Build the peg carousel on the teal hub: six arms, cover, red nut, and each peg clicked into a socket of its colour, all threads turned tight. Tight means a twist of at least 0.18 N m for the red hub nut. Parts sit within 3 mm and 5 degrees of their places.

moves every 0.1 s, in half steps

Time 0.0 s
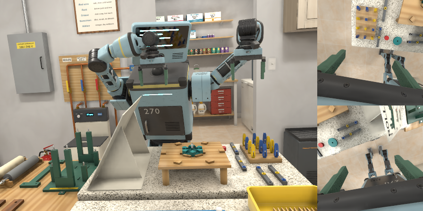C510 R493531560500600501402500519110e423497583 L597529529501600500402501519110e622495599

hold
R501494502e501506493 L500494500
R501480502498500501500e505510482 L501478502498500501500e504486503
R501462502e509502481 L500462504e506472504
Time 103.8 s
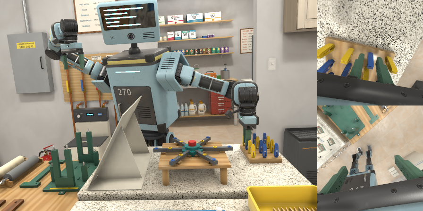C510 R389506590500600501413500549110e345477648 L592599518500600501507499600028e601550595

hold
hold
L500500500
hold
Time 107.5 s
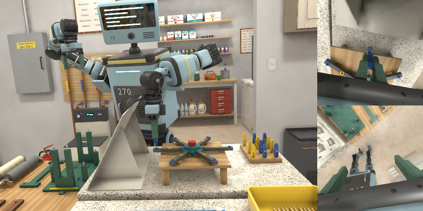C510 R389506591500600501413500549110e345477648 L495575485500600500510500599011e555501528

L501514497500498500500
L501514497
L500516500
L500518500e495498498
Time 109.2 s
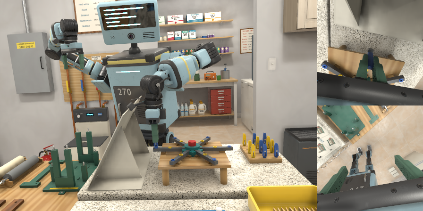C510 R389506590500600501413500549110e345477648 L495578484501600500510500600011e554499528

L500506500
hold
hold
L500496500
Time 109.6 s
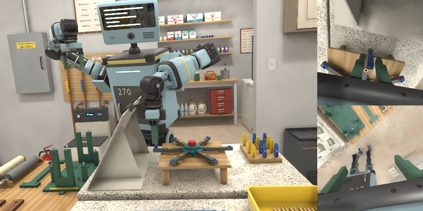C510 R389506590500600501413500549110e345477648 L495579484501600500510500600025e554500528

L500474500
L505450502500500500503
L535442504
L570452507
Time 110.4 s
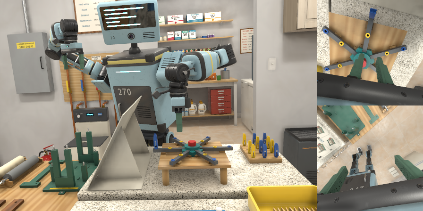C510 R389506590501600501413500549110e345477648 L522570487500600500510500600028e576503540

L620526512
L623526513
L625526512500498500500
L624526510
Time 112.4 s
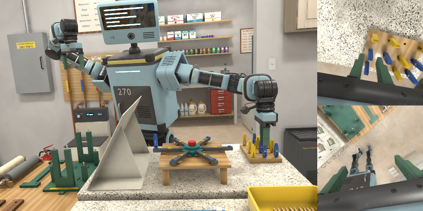C510 R389506590500600501413500549110e345477648 L602591494500600500507500600028e599538571

L504550500
L502544499500498500472
L500526500
hold
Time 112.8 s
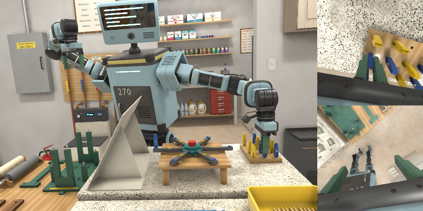C510 R389506590500600501413500549110e345477648 L602599494500600500506499600012e598539570

hold
L500496500
L500472500
L497444499
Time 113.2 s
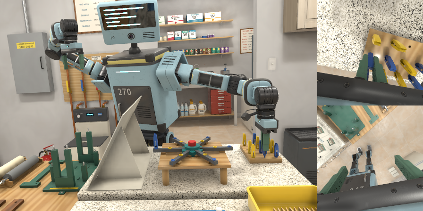C510 R389506590500600501413500549110e345477648 L602594493500600500506500600011e598539571

L490414498500496500500
L479400492500490500500
L444414475500480500500
L410442458500470500500
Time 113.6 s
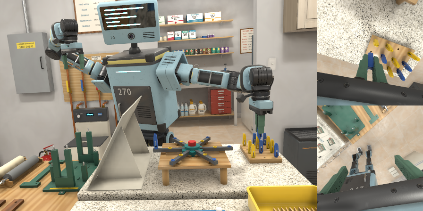C510 R389506591500600500413500549110e345477648 L593576490501600499494501600011e598535568

L389468448502466499500
L384484446501464502500
L384490446499464503500
L383492449498466501500e450422435
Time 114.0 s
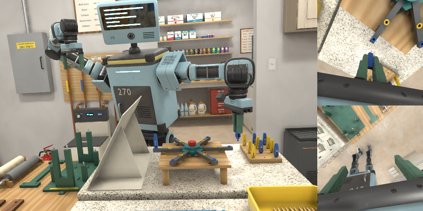C510 R389506590500600501413500549110e345477648 L569572479501600500468500595011e592519555

L380492448500466500500e436430430
L380494448501464502500
L381492445499464503500
L382492447499466503500
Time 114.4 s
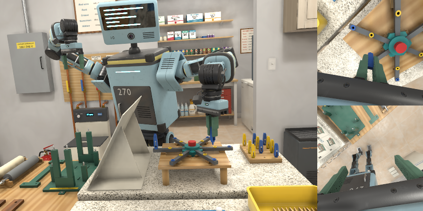C510 R389506590500600501413500549110e345477648 L543571468501600500444500583011e576506540

L382492447498466501500
L382492447500466500500
L386496450501466502500
L394504453498468501500
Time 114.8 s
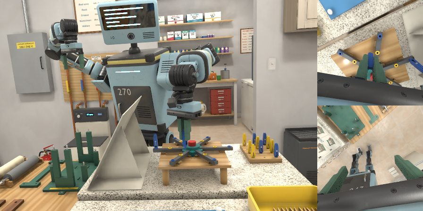C510 R388506590500600501413500549110e345477648 L518570457501600501424500565011e552501527

L424520465498476501500
L456530481500486500500
L483524492
L496508497498498501500
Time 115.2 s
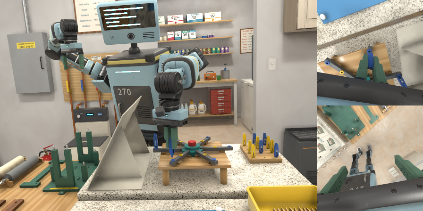C510 R389506590500600501413500549110e345477648 L509574453501600500419500558011e539505522

hold
hold
L502504499
L504510498
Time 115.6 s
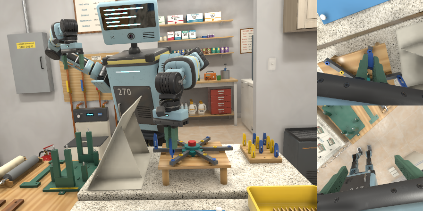C510 R389506590500600501413500549110e345477648 L509575453500600500418500558011e540505523

L504512498
L502514499
L500516500
L500518500
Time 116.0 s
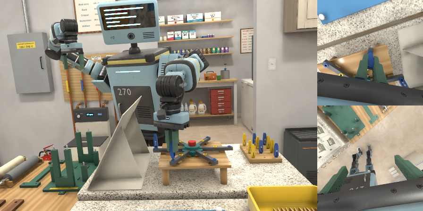C510 R389506591500600500413500549110e345477648 L510577453500600499418501558011e539506522

L500522500
L500522500
L500520500
L500514500
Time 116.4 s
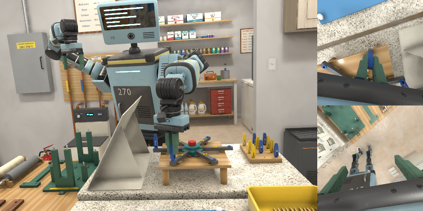C510 R389506591501600501413500549110e345477648 L510579453500600499418501558011e539507522

L500500500
L500492500
L500490500
hold
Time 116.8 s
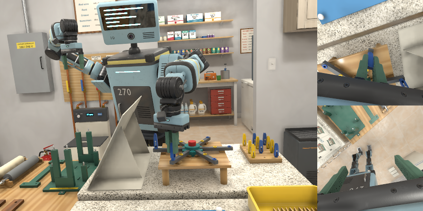C510 R389506590500600501413500549110e345477648 L510578453500600500419500558011e539506522

hold
hold
hold
L500504500
L500506500500500500514
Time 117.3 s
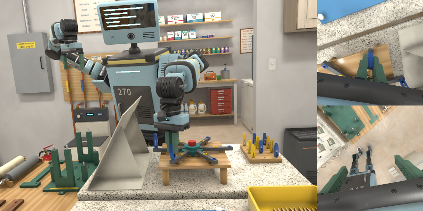C510 R389506590500600501413500549110e345477648 L510578453500600500419500558011e539506522

L500506500
hold
hold
L500496500
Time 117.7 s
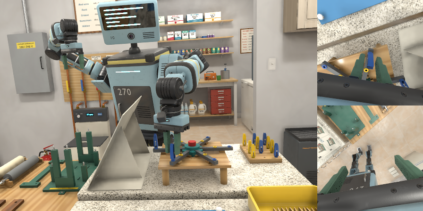C510 R389506590500600501413500549110e345477648 L510579453500600500419500558025e539507522

L500474500
L504452503500502500503
L530444517500512500500
L562452533500522500500
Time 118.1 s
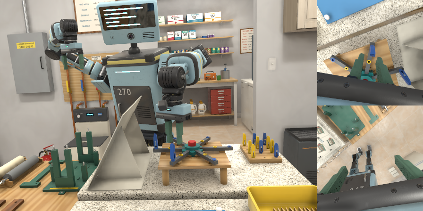C510 R388506590501600501413500549110e345477648 L514569455501600500422501563028e543502524

L587480545500530500500
L602512552500536500500
L607528554502538499500
L605528554502538499500
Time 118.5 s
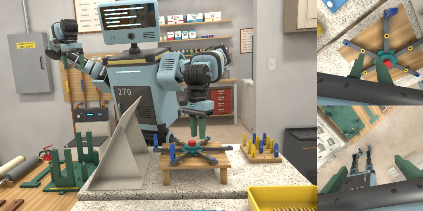C510 R389506590501600501413500549110e345477648 L536571466500600500442500581028e566502533

L606530556500538500500
L605530554500538500500
L608530555499538498500
L608530555501538497500
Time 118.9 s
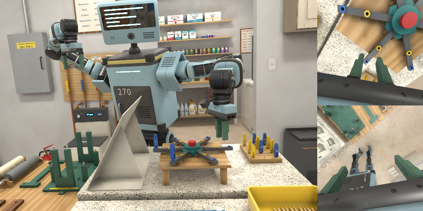C510 R389506590501600501413500549110e345477648 L559577478500600499468501595028e586512548

L606530556502538499500
L606530556502538499500e548588575
L603530555500538500500e537578573
L597530552500536500500e525562563
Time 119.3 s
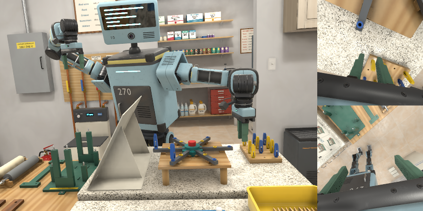C510 R389506590500600500413500549110e345477648 L581584490499600499497501600028e597531564

L577530541501528497500
L552526526501518497500
L526514512
L508504503
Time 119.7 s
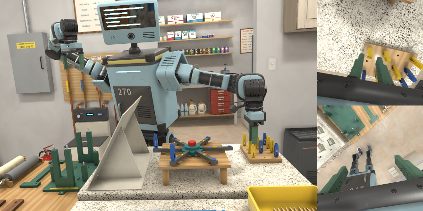C510 R389506590500600501413500549110e345477648 L591588495500600500508500600028e599538572

hold
hold
L499522498
L499542498500496500500
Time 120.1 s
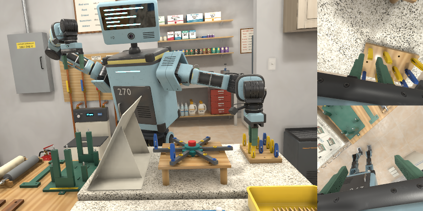C510 R389506591500600501413500549110e345477648 L591591495501600500508500600028e599538571

L500548500
L500542500500500500472
L500526500500500500500
hold
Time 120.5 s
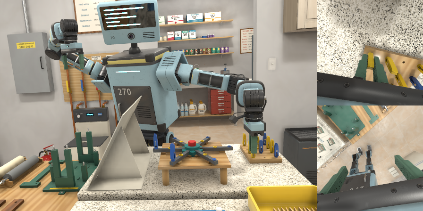C510 R389506590500600501413500549110e345477648 L591599495500600500506500600011e599539571

L500500500
L500496500
L500474500
L497446499
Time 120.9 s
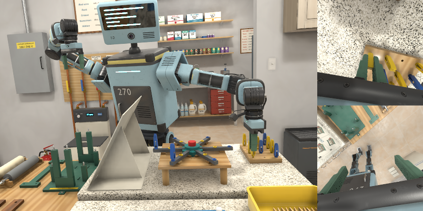C510 R389506590500600501413500549110e345477648 L591595494500600500506500600011e599539571

L479420497
L455408494500502500500
L422420488
L395444483
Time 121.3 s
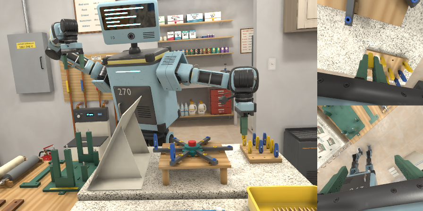C510 R389506591500600501413500549110e345477648 L578577493501600499507501600011e598535568

L383462482502502499500
L378466480
L378468480
L378470480499502503500
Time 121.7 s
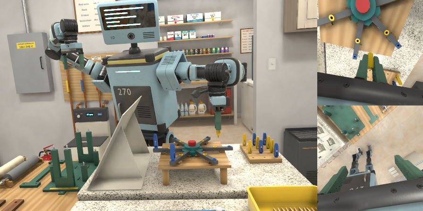C510 R389506590500600501413500549110e345477648 L552570489501600500508500600011e593521556

L376470481e449428442
L376470481e441434440
L374472482501502502500e429436438
L376474481e422442442
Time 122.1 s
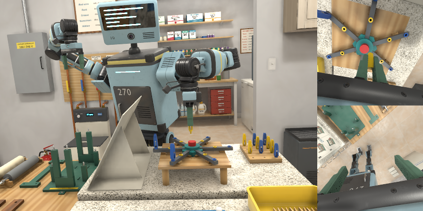C510 R389506590500600501413500549110e345477648 L525564485501600500509500600011e580506543

L388502482500502500500
L405534485
L445554491
L480554494
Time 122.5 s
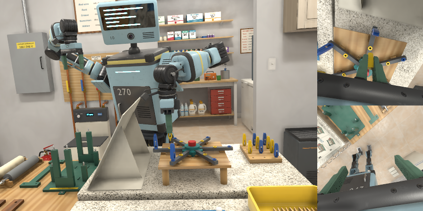C510 R388506590501600501413500549110e345477648 L508571483501600500510499599011e565500533

L499534498
L502512499
hold
L500500500
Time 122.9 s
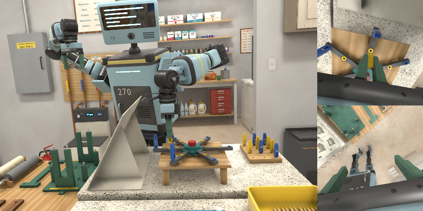C510 R389506591500600500413500549110e345477648 L508574483501600500510500599011e564501533

L500502500
L498506501
L496512502
L496516502498498501500
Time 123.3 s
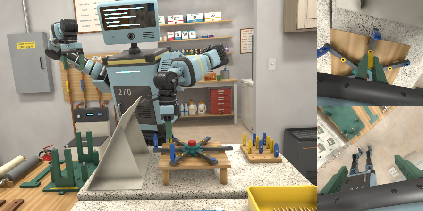C510 R389506590500600501413500549110e345477648 L508576483501600500510500600011e564501532

L498516501
L500516500500500500500
L500518500
L500522500
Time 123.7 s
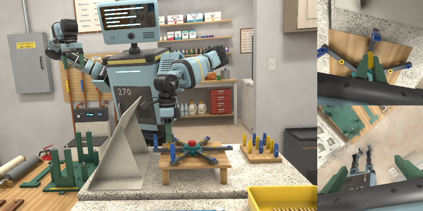C510 R389506591500600500413500549110e345477648 L508578483501600499509501600011e564502532

L500522500
L500522500
L500512500
L500504500
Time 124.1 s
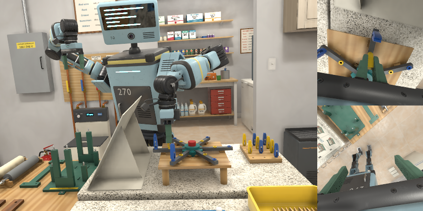C510 R389506591501600501413500549110e345477648 L508579483501600499509501600011e563502532

L500494500
L500492500
hold
hold
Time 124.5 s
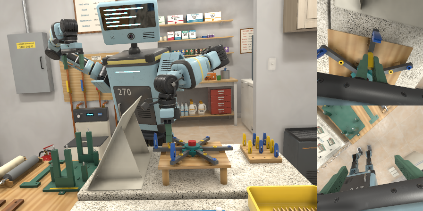C510 R389506590500600501413500549110e345477648 L508578483501600500510500600011e564502532

hold
hold
L500502500
L500506500500500500514
hold
